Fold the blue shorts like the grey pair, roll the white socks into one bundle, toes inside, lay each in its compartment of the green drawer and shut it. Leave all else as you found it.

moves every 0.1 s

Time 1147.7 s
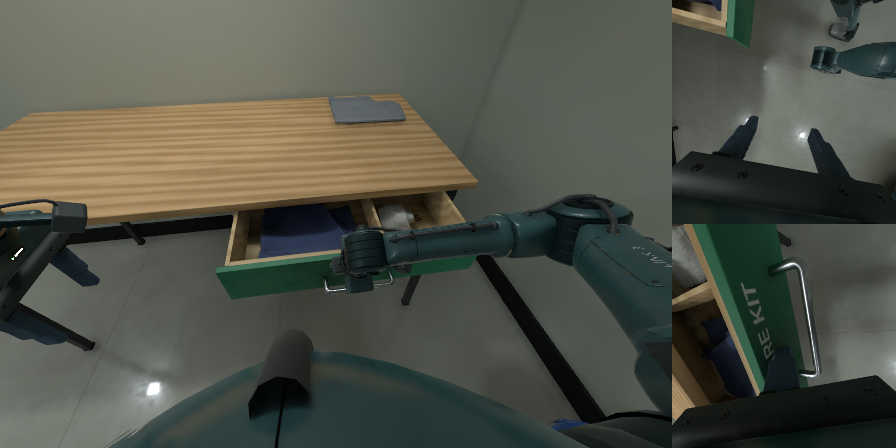C546 R504629332493589545513546412000e582567306 L410583284500600500514500401070e362540228 E491546

R496500527505500501500
R496500527505500501500
R496500527505501501500e494496504
R496500526505501501500
R496500526504500501500
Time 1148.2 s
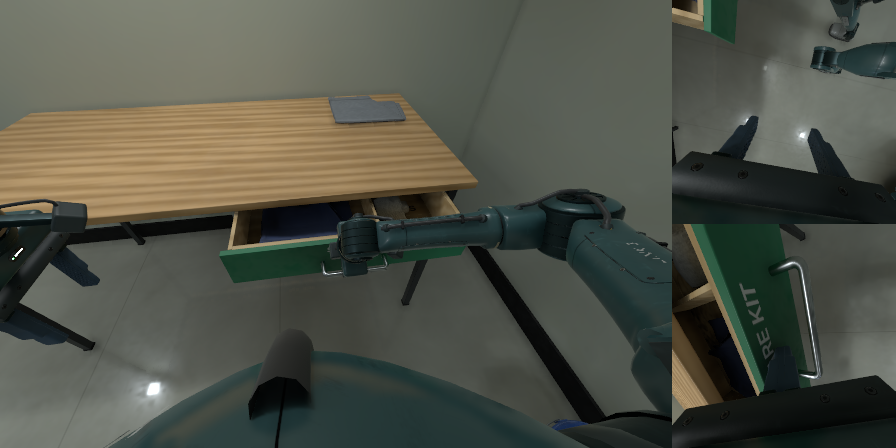C546 R503629342493586551512551415000e580566307 L410583284500600500514500401070e362540228 E491546

R496500526504500501500
R496500525505500501500
R497500523
R497500522504501500500
R497500522504501501500
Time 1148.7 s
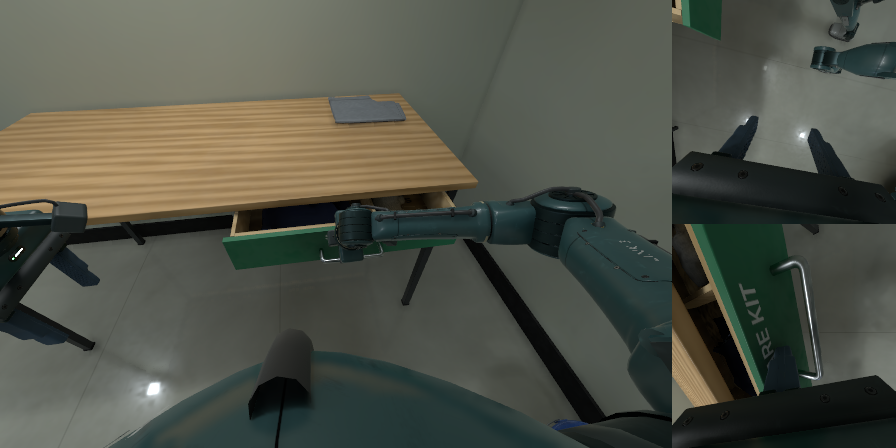C546 R501629353492583555512555418000e577565308 L410583284500600500514500401070e362540228 E491546

R497500521504500501500
R497500520504500501500
R497500520
R497499521504501501500
R497499520
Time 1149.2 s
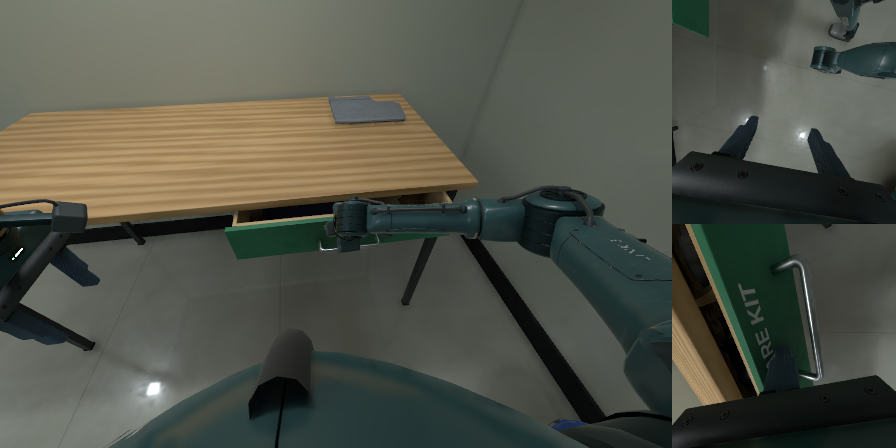C546 R500629361491581559512559420000e575566309 L410583284500600500514500401070e362540228 E491546

R497499519504500501500
R497499519
R497499518503500500500
R497499517503501500500
R498499515503501501500
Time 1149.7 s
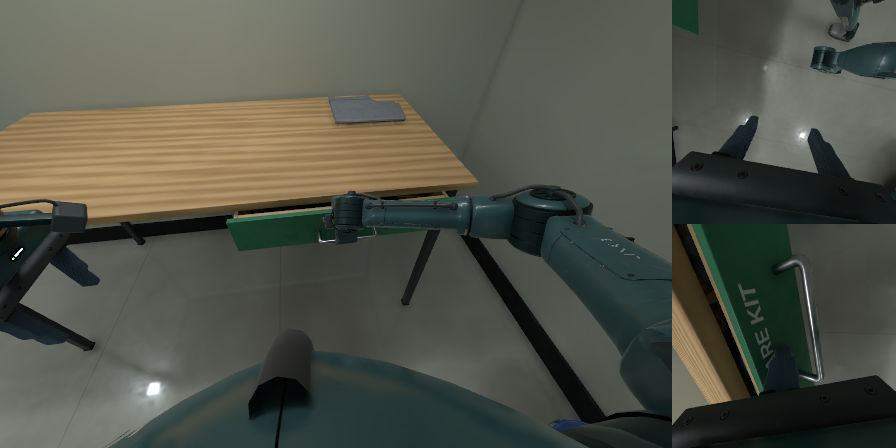C546 R499629369491578562512562423000e572566310 L410583284500600500514500401070e362540228 E491546

R498499514
R498499514e494496503
R498499514
R498499513
R498499512
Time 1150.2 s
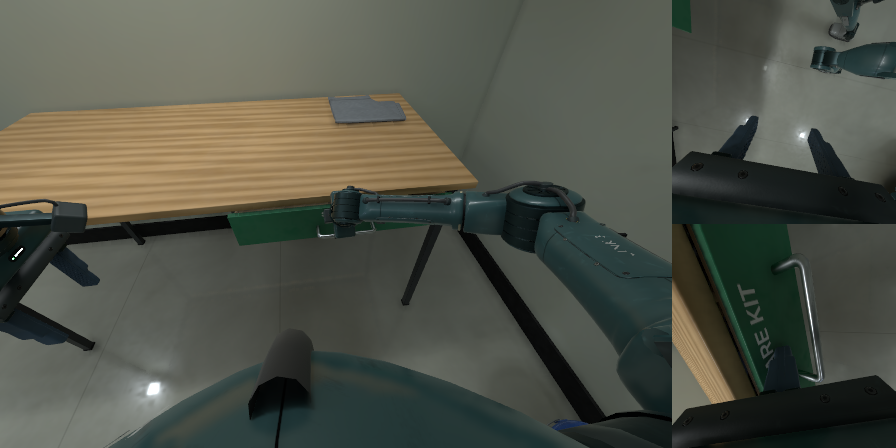C546 R498629374491577563511563423000e570565311 L410583284500600500514500401070e362540228 E491546

R498499511
R498499511
R498499511
R498499510
R499499509
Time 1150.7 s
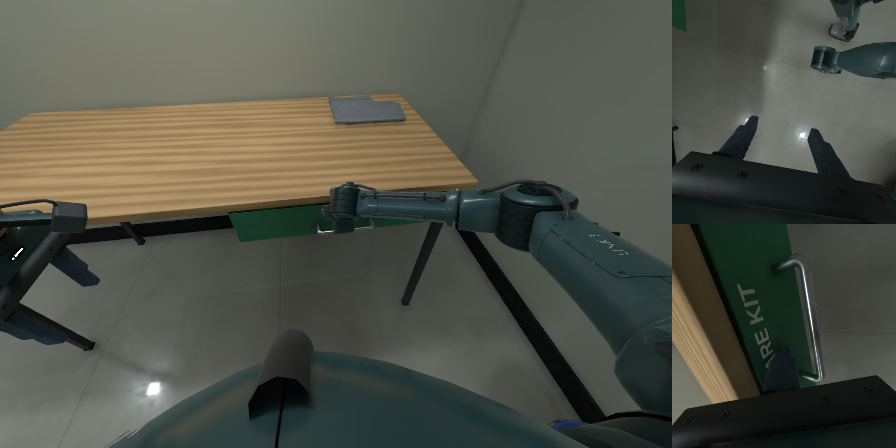C546 R498629378491577563511563423000e568565311 L410583284500600500514500401070e362540228 E491546

R499499507
R499499506
hold
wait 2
R499499507
R499499509
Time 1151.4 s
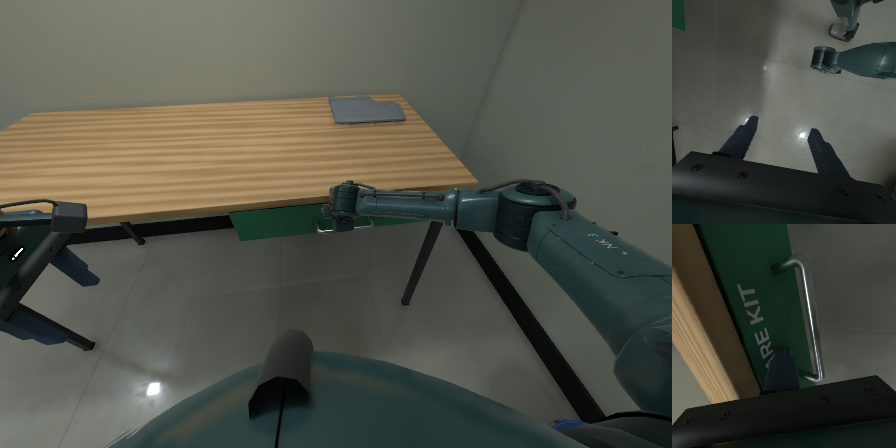C546 R498629379491578563511563423000e567565311 L410583284500600500514500401070e362540229 E491546

R498499510
R498499512
hold
hold
R500496504
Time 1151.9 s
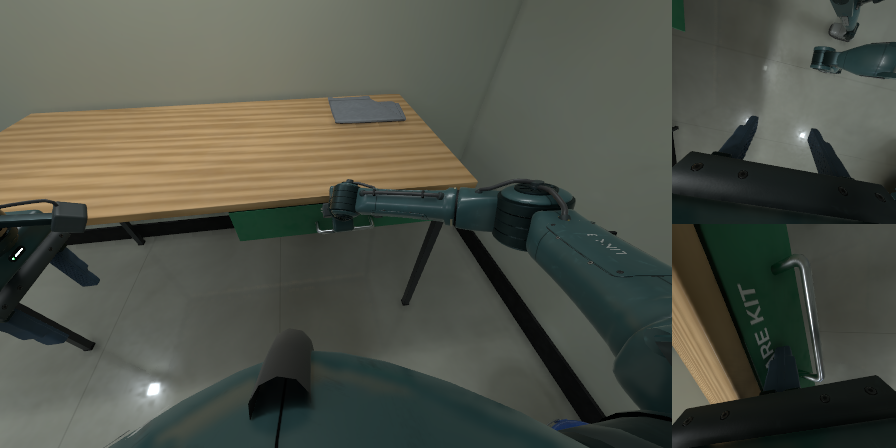C545 R498629379491578562511563423000e567565312 L410583284500600500514500401070e362540229 E491546

R503493497
R505489486
R507490476
R508491473
R509490474500500500513
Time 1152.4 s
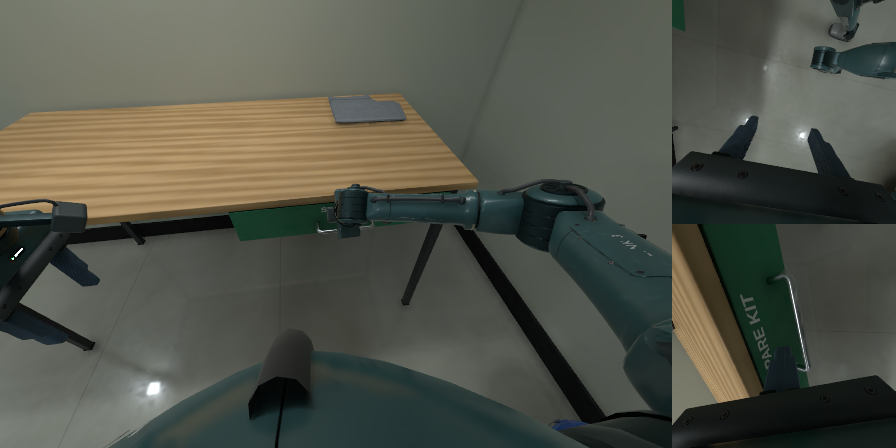C546 R501624369491577564511564424000e574564310 L410583284500600500514500401070e362540228 E491546

R512488475499500500500
R516486477498500499523e522489495
R522485477497500499500e525486494
R526484478495500499517
R530484478494500499500
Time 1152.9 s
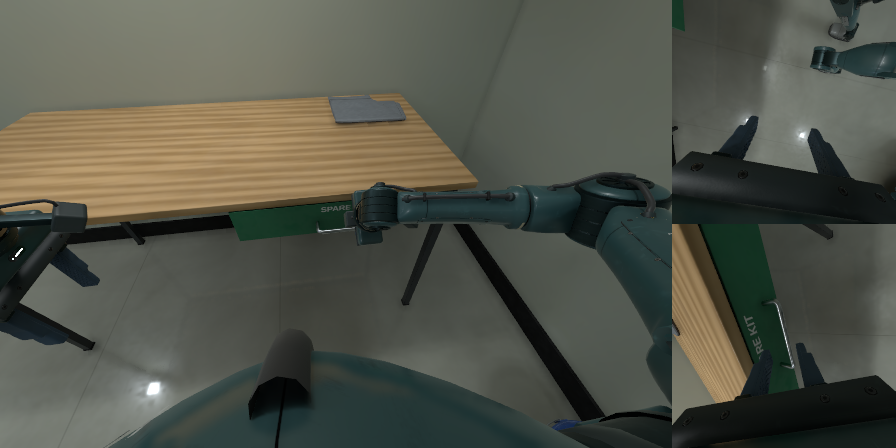C546 R512616356492580559511560421037e587559306 L410583284500600500514500401070e362540228 E491546

R531483479494500499516
R531485479494500499500
R529485479494500499510
R528486479494500499500
R528487478495500499506
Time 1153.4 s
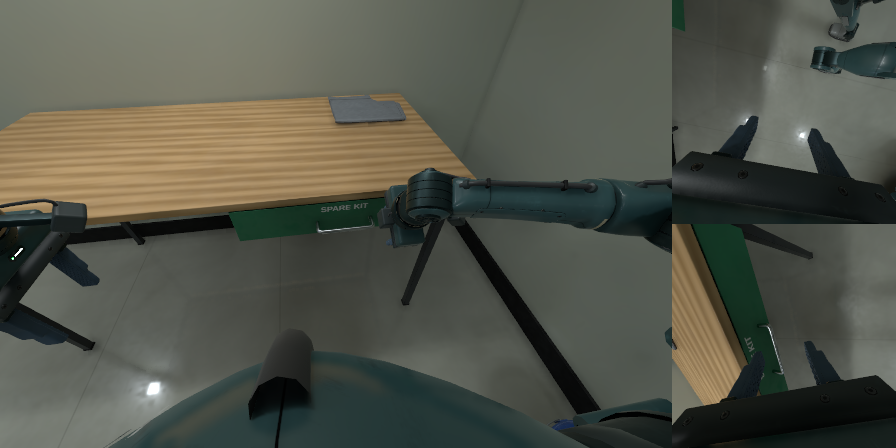C546 R528608345493586551512551415060e603552297 L410583284500600500514500401070e362540228 E491546

R528487478495500499500
R528487477494500499506
R528488478494500499500
R527488479494500499506
R525489481495500499500
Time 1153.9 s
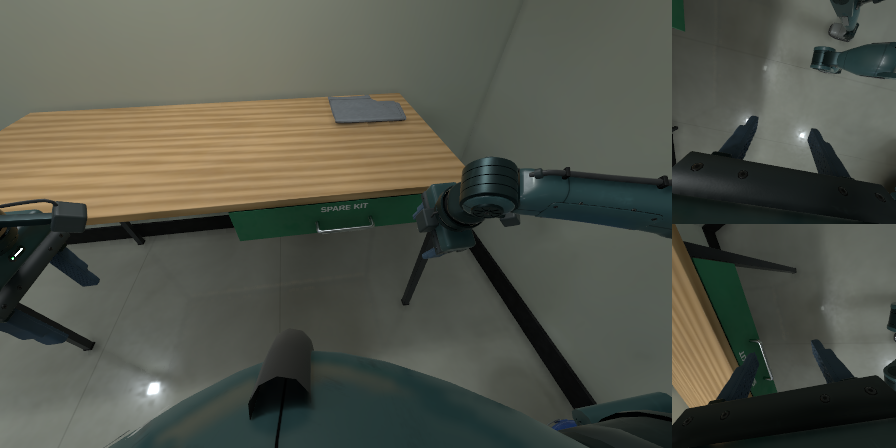C546 R542601334494590543513543411074e616546284 L410583284500600500514500401070e362540228 E491546

R523491482495500499506
R518492486496500500500
R513494490497500500500
R507497494
hold
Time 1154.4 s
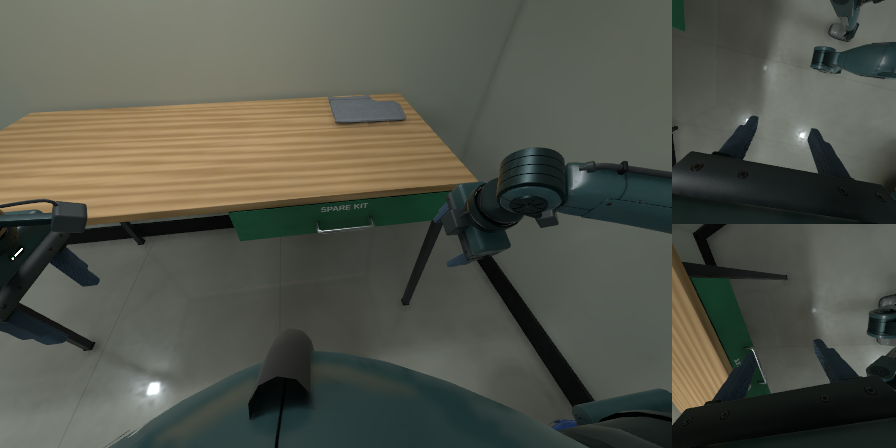C546 R550597327494593537513538408080e622543275 L410583284500600500514500401070e362540228 E491546

hold
hold
hold
hold
hold
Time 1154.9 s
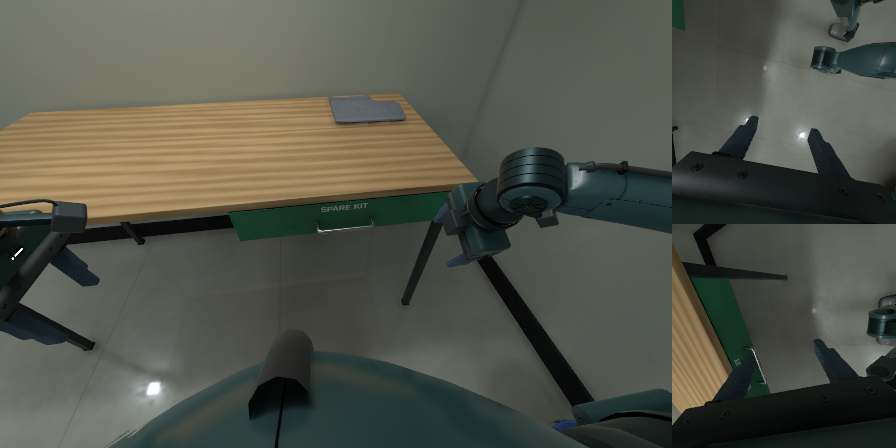C546 R550597327495593537513538408080e622543275 L410583284500600500514500401070e362540228 E491546

hold
hold
hold
hold
hold
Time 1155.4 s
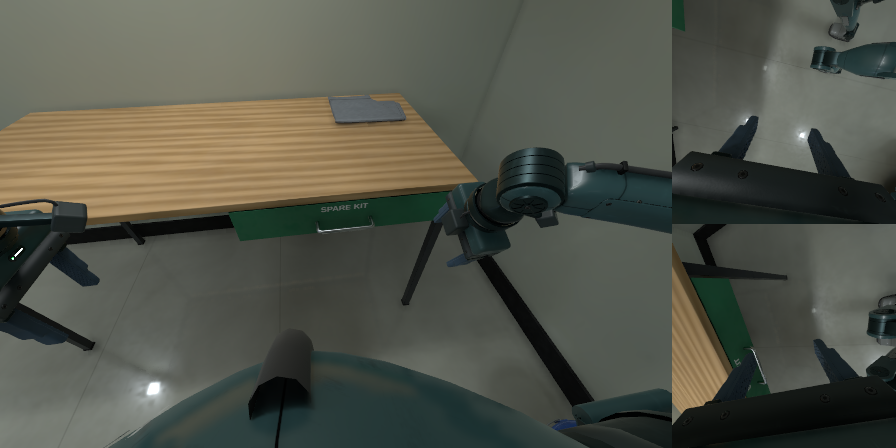C546 R550597327495593537513538408080e622543275 L410583284500600500514500401070e362540228 E491546

done
